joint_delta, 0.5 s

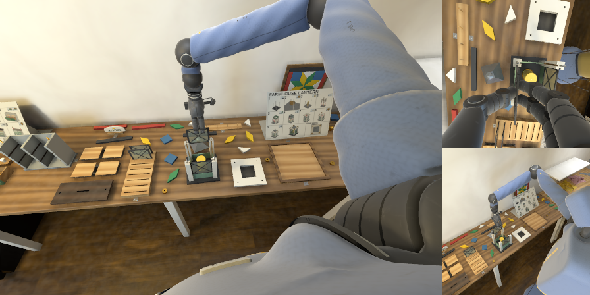R joints 102 35 -117 101 -69 7 -10, 765 -201 264, -4 1 -100, -96 27 4, 0, tips 0 -10 175, 15 11 178, -15 11 178. Torso joints 891. Base. Camera 129 -38 902, 58 -26 -77, -40 -91 0

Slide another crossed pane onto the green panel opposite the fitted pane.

R463491482480533473491500t500505498i500489495m500489495 B500500500
